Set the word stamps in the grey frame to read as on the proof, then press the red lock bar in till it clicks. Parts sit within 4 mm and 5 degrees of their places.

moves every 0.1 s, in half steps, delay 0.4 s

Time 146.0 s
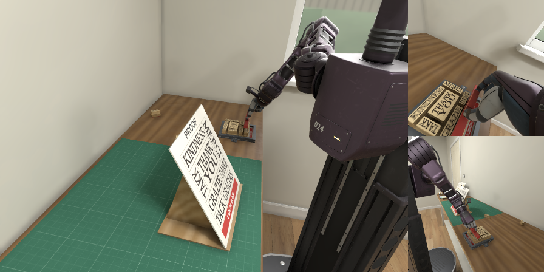C529 R556618517466594508522499597023t513514605i512563605m506537556r492535550l482534545e607527502

hold
hold
hold
hold
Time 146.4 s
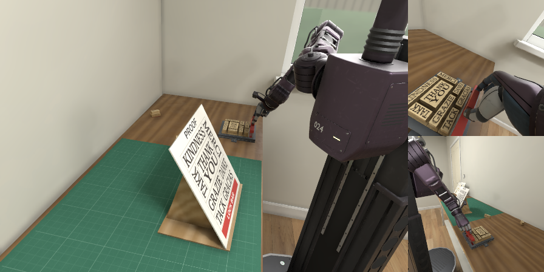C529 R561621515466594508522500598023t513514605i512563605m506537556r492535550l482534545e610529501

R496500498
hold
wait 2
R498512499500498500500
R496524500498496499500
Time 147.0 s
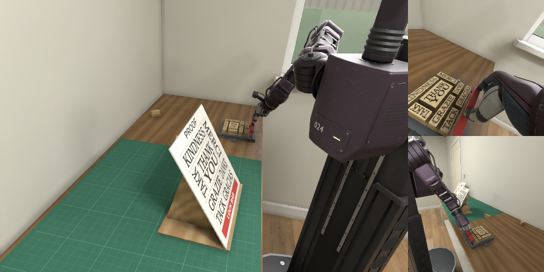C529 R561621515467594508522500598023t513514605i512563605m506537556r492535550l482534545e610529501

R496528500
R498524499
R499518497t499506499i501494500
R500514496
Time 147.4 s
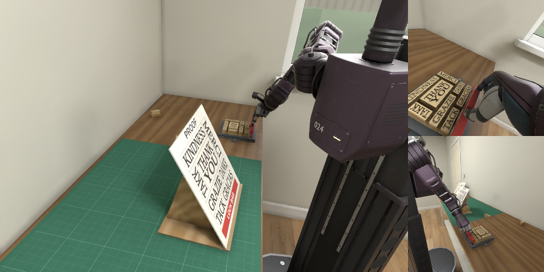C529 R561623515467594507521500598023t513514605i512563605m506537556r492535550l482534545e610529501

R499510497
R499510497
R499508497
R499506497
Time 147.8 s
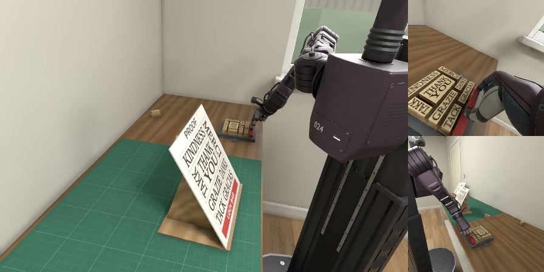C529 R560627515467594506520501598023t512515605i512563605m506537556r492535550l482534545e608534503

hold
hold
hold
hold
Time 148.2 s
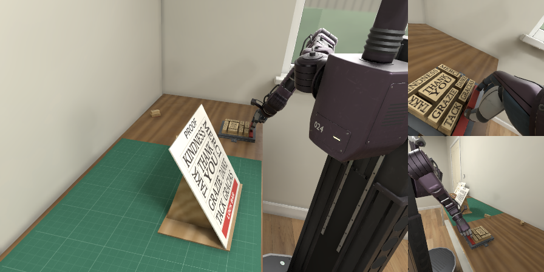C529 R560629515467594506520501598023t512515605i513563606m506537556r492535550l482534545e608536503

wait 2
Rt500503500i500497500
Rt500501500i500499500
Rt500498500i500502500
Rt500496500i500504500
Rt500494500i500507500m500500502r500500501l500500501
R499500497i500505500m500500504r500499502
R499500497t500498500m500500505r500499504l500500502
Rt501500500r500499504l500500502
R499496497m500500502
R499488497m499500501r500500502l500500501
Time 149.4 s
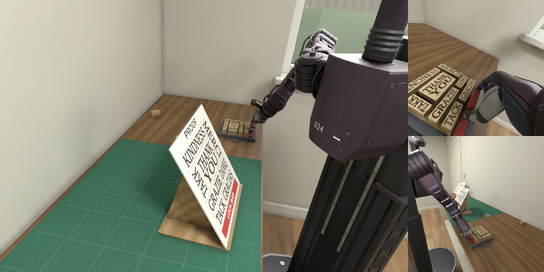C529 R560630515467594506520501598028t512511605i512567606m506537556r492535550l482534546e608536503

R499474497i500499500l500500501
R499462497m500500501
R497464490499500491500m500500501
R490480477496500472500l501500501
